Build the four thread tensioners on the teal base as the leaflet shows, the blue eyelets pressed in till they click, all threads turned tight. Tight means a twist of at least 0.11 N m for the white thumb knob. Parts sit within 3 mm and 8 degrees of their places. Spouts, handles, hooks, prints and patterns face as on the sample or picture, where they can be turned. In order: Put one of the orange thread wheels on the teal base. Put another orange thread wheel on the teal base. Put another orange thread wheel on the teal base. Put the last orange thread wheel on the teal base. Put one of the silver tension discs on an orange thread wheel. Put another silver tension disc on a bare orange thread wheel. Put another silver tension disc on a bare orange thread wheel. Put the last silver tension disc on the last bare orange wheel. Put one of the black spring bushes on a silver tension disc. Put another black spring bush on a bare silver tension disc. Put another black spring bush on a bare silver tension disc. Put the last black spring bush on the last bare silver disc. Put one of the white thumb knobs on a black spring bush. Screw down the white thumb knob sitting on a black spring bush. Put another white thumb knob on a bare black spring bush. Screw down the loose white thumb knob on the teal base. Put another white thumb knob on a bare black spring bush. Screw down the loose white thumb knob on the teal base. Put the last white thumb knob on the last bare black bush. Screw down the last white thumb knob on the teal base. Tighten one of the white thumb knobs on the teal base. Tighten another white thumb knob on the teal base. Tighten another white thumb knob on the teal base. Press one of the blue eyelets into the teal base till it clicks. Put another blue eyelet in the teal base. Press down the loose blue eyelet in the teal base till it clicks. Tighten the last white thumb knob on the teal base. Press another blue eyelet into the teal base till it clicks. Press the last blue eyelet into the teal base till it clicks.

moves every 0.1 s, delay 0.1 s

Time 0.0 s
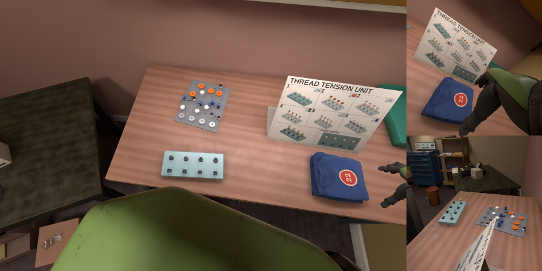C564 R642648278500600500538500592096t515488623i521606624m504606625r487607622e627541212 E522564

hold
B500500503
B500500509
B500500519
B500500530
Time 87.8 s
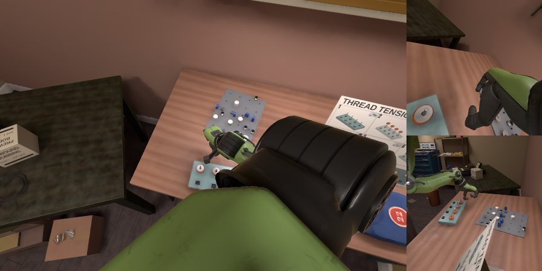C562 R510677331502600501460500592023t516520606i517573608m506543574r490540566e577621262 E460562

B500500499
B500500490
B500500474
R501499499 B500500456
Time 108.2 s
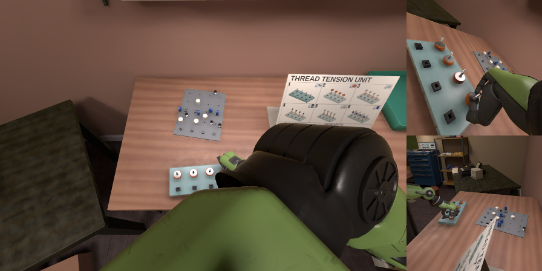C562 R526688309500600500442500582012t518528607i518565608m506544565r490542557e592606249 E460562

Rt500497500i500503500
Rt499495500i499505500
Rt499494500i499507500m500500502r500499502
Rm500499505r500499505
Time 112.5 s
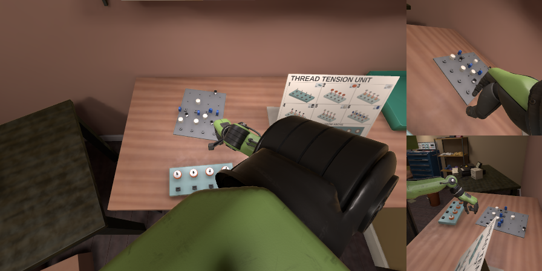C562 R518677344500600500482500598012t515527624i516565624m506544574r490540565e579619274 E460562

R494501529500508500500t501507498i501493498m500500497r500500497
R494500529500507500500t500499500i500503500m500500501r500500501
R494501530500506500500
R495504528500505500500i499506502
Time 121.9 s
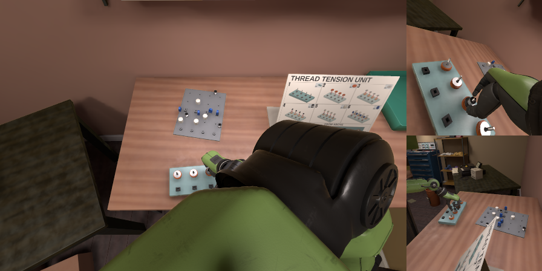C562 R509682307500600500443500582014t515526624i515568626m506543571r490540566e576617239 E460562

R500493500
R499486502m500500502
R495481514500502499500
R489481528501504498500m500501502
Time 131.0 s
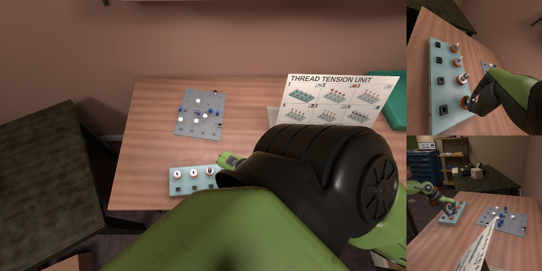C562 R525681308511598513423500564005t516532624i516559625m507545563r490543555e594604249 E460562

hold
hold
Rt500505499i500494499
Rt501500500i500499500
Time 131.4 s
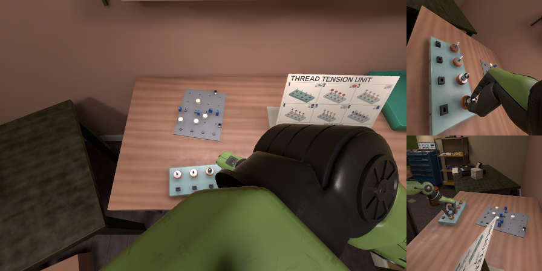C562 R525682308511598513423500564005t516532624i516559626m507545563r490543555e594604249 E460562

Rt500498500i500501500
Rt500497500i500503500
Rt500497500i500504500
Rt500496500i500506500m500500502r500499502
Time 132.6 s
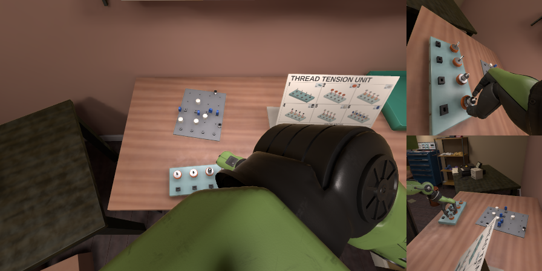C562 R525681308511599513423500564014t515526624i515567625m506543573r490540565e594604249 E460562

R499485506500501500500
R499481517499505501500
R499484526498510501500
R499494531498514502500
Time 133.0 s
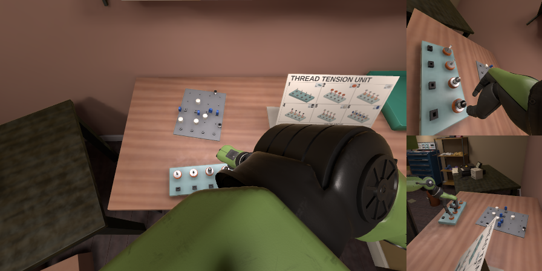C562 R525675313511599512426500567014t515526624i515567625m506543574r490540566e598601256 E460562

R498502531498516502500
R497504530499517502500
R497504530499517502500
R498504530499517502500
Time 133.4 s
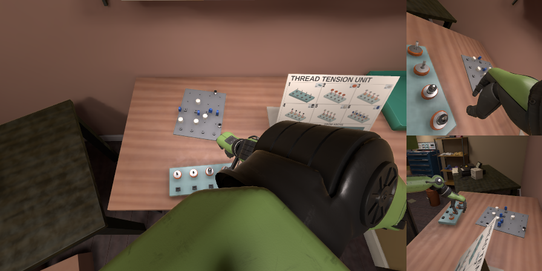C562 R524675327509599506447500585014t515526624i515567625m506543574r490540566e593607266 E460562

R498504531499517502500
R498504532499517502500
R499504531499517502500
R499504532499517503500
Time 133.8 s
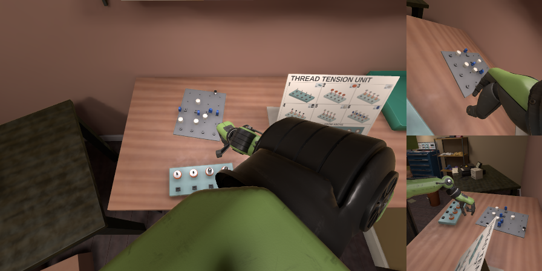C562 R524678340507600502471500596014t515526624i515567625m506543574r490540566e586614272 E460562

R499504534500517503500
R499504535500517503500
R499505534500515503500
R500506532500513502500
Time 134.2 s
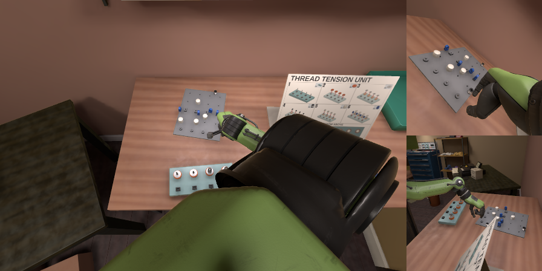C562 R523680355502600500495500600014t515526624i515567625m506543574r490540566e577619280 E460562

R500507525500509502500
R500507515
R501505507500501501500
R501502503
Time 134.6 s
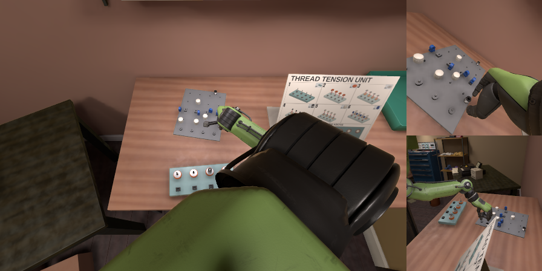C562 R523683362500600500504500600014t515526624i515567625m506543574r490540566e572621284 E460562

hold
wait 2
R501500500500500500500
R500502503
R499507508
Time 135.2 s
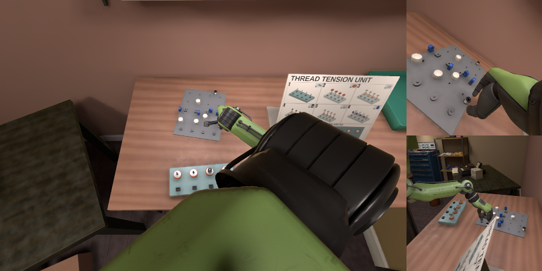C562 R523684363500600500504500600014t515526624i515567625m506543574r490540566e572621284 E460562

R499510509500499500500
R499512505500498500500
R500511501500498500500
R500509499500498500500
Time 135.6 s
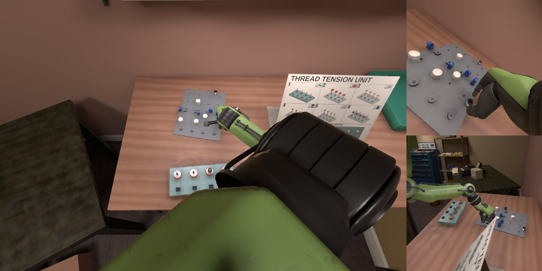C562 R523689365500600500502500600014t515526624i515567625m506543574r490540566e569623285 E460562

R500506500500498500500
R500504500
R500502500500499500500
hold
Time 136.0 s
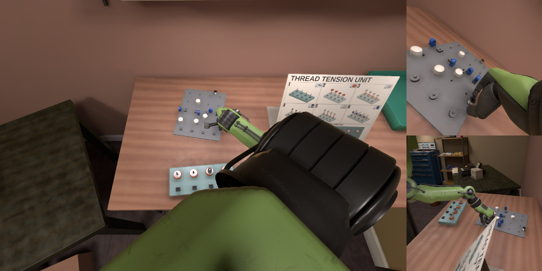C562 R523691365500600500500500600014t515526624i515567625m506543574r490540566e568623285 E460562

hold
hold
Rt500505500i500496500
hold
hold
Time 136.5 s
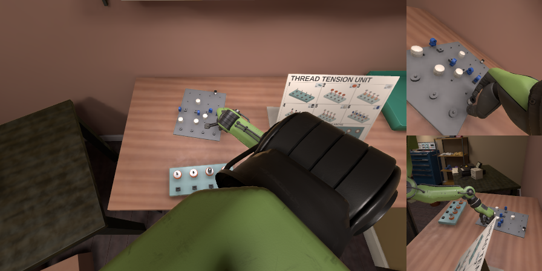C562 R523691365500600500500500600009t515529624i515565625m506543574r490540566e568623285 E460562

Rt500504500i501496500
hold
Rt500504500i500496500
Rt500501500i500499500
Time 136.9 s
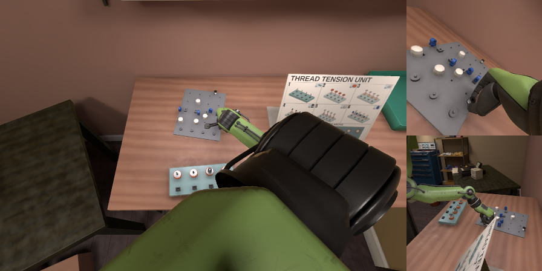C562 R523691365500600500500500600005t515532625i516562625m506543574r490540566e568623285 E460562

Rt500505498i500495498m500500499r500500499
Rt501509497i502491497m500500497r500500497
Rt501511497i502490497
Rm500500497r500500497
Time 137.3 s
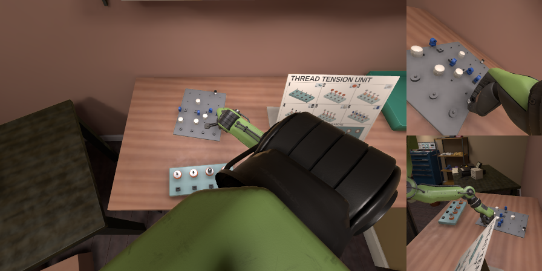C562 R523691365500600500500500600003t515533624i516561625m506543572r490540563e568623285 E460562

Rt501510497m500500497r500500497
Ri501490497m500500497
Rm500500497r500501497
R500497500500501500500
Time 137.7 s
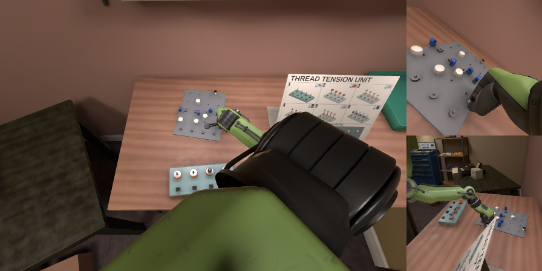C562 R523691365500600500500500600003t515534624i516561625m506544568r490541560e568623285 E460562

R500491500500502500500m500500497r500501497
R498482496500503500500
R495473489m500500497r500501498
R489471480500498500500
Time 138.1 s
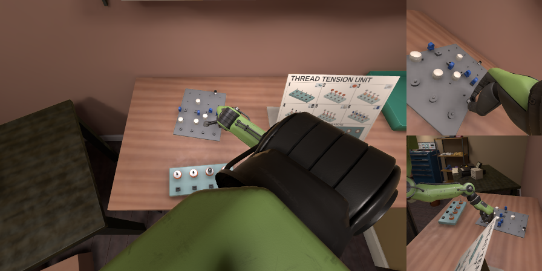C562 R522685364500600500503500600003t515534624i516561625m507544565r490542557e570622285 E460562

R484477470500491500500
R481484463500486500500m500501499r500501499
R480487460500485500500
R481489463500486500500
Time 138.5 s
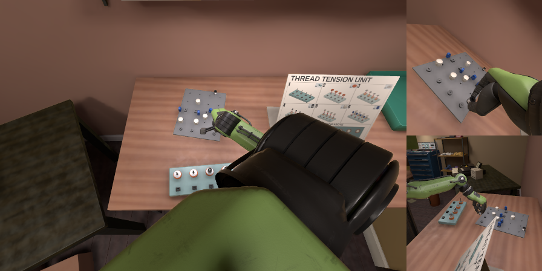C562 R514675349500600500486500599004t515534624i516561625m507544563r490543556e575621276 E460562

R483491468500487500500
R486494475500490500500
R491496484499494500500
R495498491
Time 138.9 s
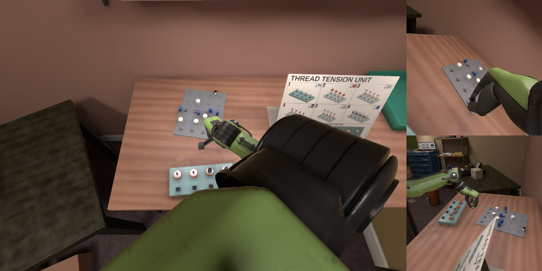C562 R509671338500600500471500596004t515534624i516561625m507545563r490543555e574622269 E460562

hold
hold
hold
B500500505
B500500518
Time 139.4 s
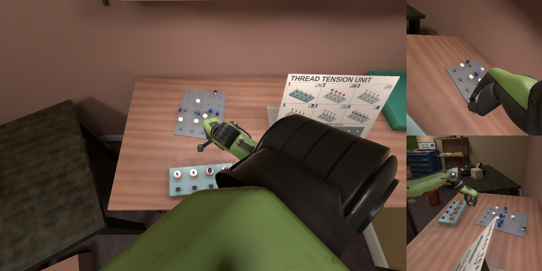C562 R508671337500600500471500596004t515534624i516561625m507545563r490543555e574622268 E460562

R499500500500499500500 B500500537
R498500500 B500500551
B500500555
B500500550
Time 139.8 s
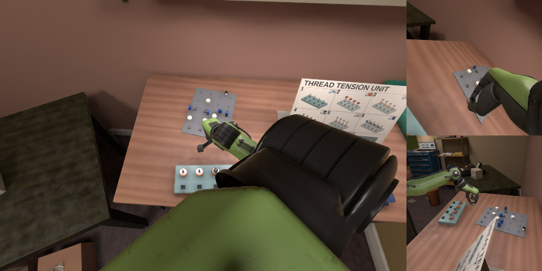C562 R508671337500600500470500595004t515534624i516561625m507545563r490543555e573623269 E460562

B500500537
B500500518
hold
R502500500
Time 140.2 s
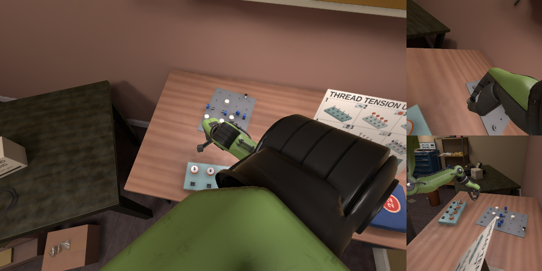C562 R508671337501600500470500595004t515534624i516561625m507545563r490543555e574623268 E460562

R501500500
hold
hold
R497499495500498500500
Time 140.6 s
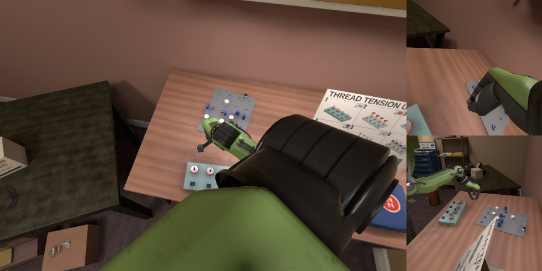C562 R508671337500600500470500595004t515534624i516561625m507545563r490543555e574622268 E460562

R494498488500495500500
R488497476500490500500
R482496465500487500500
R478495458500485500500
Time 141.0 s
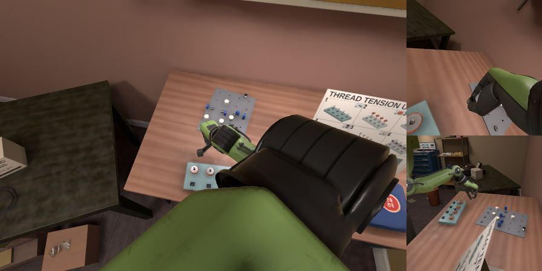C562 R504670330501600500460500592004t515534624i516561625m507545563r490543555e571624259 E460562

R477495458500485500500
R480497462500487501500
R484500469500490501500
R489503480499494500500
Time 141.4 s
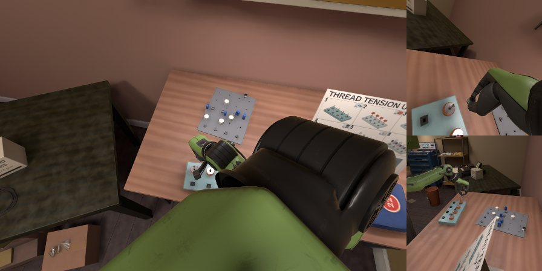C562 R496669314500600501442500582004t515534624i516561625m507545563r490543555e562625241 E460562

R493506489499497500500
hold
R499502498
hold
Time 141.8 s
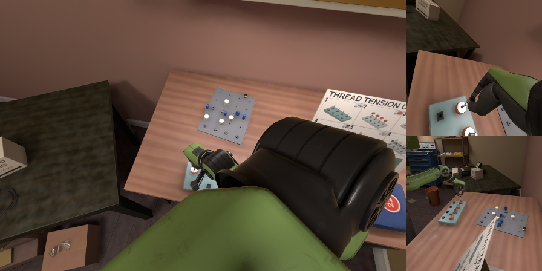C562 R493670309500600500439500579004t515534624i516561625m507545563r490543555e559625238 E460562

hold
R500504500
R501508501
R501508501
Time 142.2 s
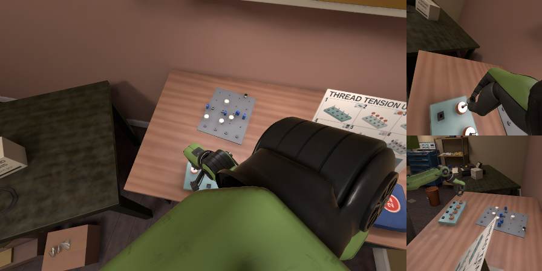C562 R493672309500600500439500579004t515534624i516561625m507545563r490543555e559625238 E460562

R501507500
R500506500
R500505500
R499504500
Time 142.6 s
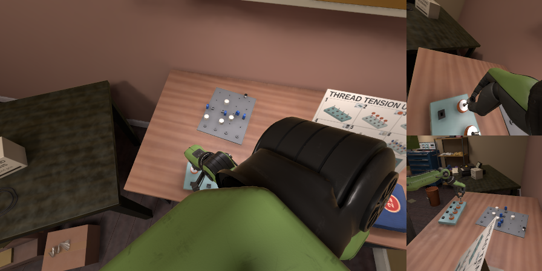C562 R494674310500600500439500579004t515534624i516561625m507545563r490543555e559625238 E460562

R500503500
hold
hold
R500500500
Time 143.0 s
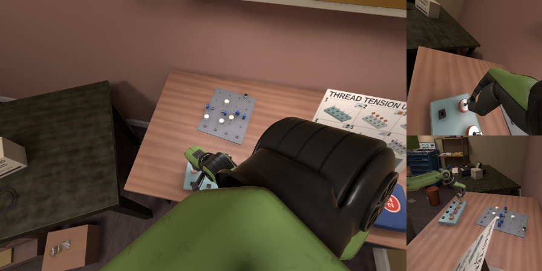C562 R494676310500600500439500579004t515534624i516561625m507545563r490543555e559625238 E460562

hold
R500501500
R500505500
R500509500
R499512500
R499512500
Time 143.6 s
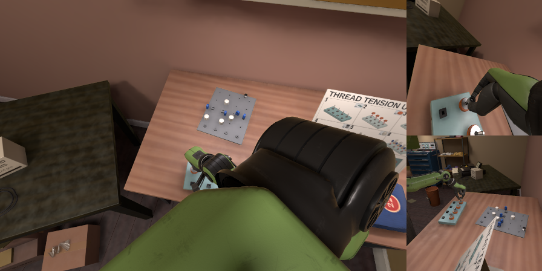C562 R494679310500600500439500579004t515534624i516561625m507545563r490543555e559625238 E460562

R500508500
R500504500
R500502500
R500501500t502509498
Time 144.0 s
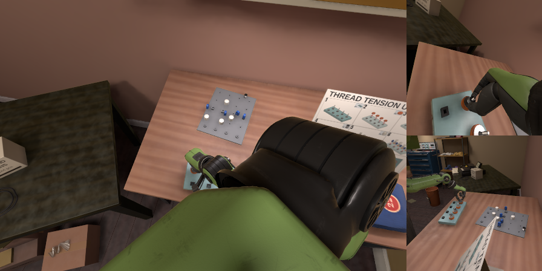C562 R494682310500600500439500579004t515534624i516561625m507545563r490543555e559625238 E460562

hold
hold
Rt501505499i501495499
Rt499500500i500501500
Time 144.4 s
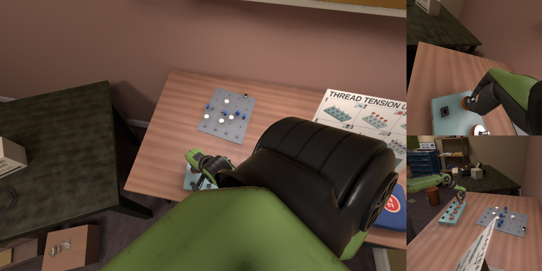C562 R494682310500600500439500579004t516533624i516561625m507545563r490543555e559625238 E460562

Rt500499500i500502500
Rt500497500i500503500
Rt500496500i500503500
Ri500503500
Rt499496500i499502500m500499505r500498504
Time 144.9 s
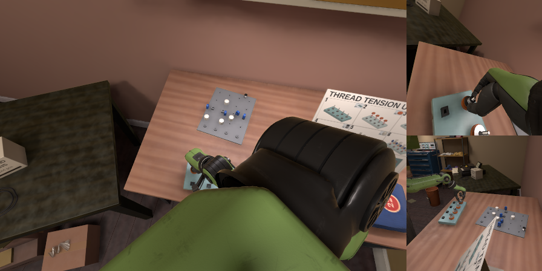C562 R494682309500600500439500579010t516530625i516565625m507545563r490543555e559625238 E460562

Ri499502500m500500506r500497506
Rm500500506r500497507
Rm500498504r500499506
Rm500499504r500500504
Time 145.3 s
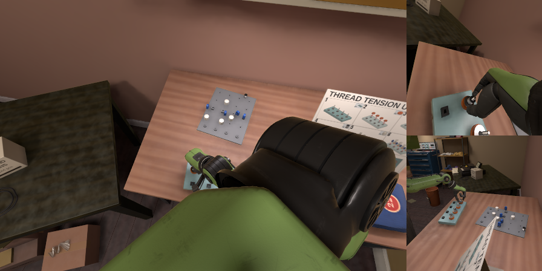C562 R494682310500600500439500579014t515527625i515567625m507544569r490540562e559625238 E460562

hold
R500496500r500500501
R500490500m500501502
R504484506500502500500r500500501
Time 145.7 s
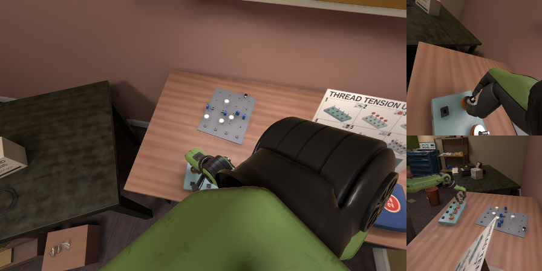C562 R494680310500600500439500579013t515527625i515567625m507543573r490540565e559625238 E460562

R511479517500506500500
R518483528500510500500
R524493537500513500500
R527501542500516500500
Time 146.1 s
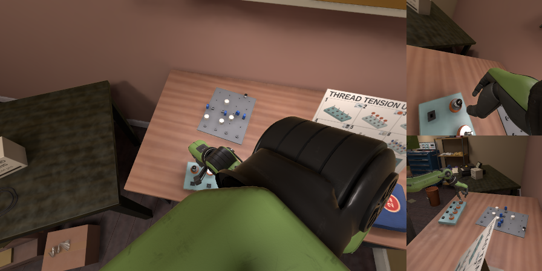C562 R498674316500600500446500584014t515527625i515567625m507544574r490540566e566625246 E460562

R527503543500517501500
R526503542500517500500
R525503540500517500500
R524502539500518500500
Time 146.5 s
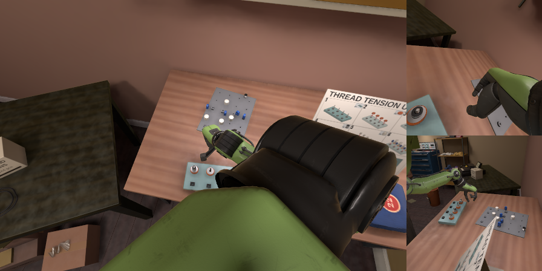C562 R511675336499600499471500596014t515527625i515567625m507544574r490540566e577620268 E460562

R523502536500518500500
R522502534500517500500
R521501532501517500500
R519501530500517500500
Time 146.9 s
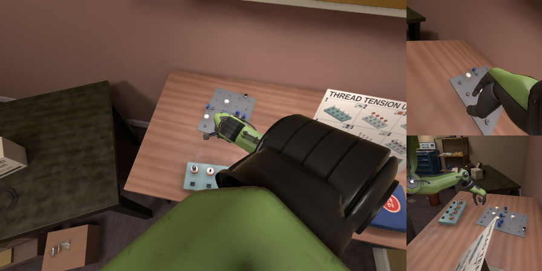C562 R520676351498600500497500600014t515527625i515567625m507544574r490540566e578618279 E460562

R518501528500517500500
R518501528500517500500
R517501527500517500500
R517500526500517500500
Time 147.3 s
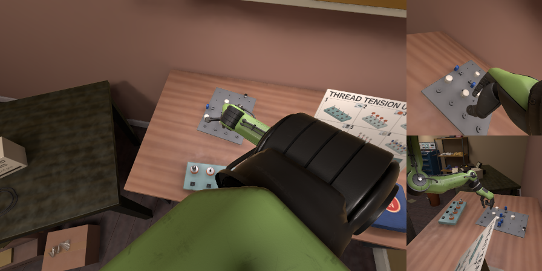C562 R528677363498600500523500597014t515527625i515567625m507544574r490540566e575618287 E460562

R517500525500518500500
R517501525500518500500
R517501526501517500500
R517501526501517500500
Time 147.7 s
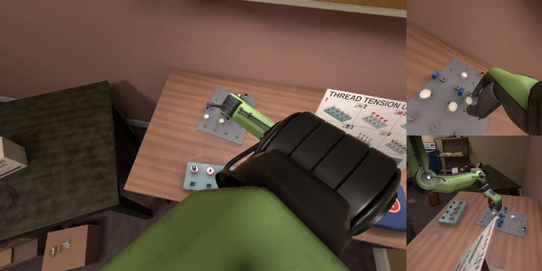C562 R534678372498600501546500589014t515527625i515567625m507544574r490540566e572618293 E460562

R518501527500517500500
R520502530500517500500
R523502534501517500500
R525502538501515500500
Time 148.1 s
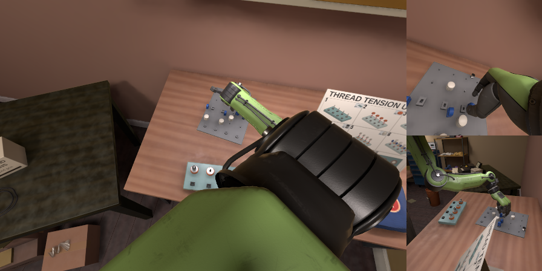C562 R542679385498600502567500574014t515527625i515567625m507544574r490540566e565617302 E460562

R527501540500510500500
R526502538
R523504533501499500500
R516505522501496500500
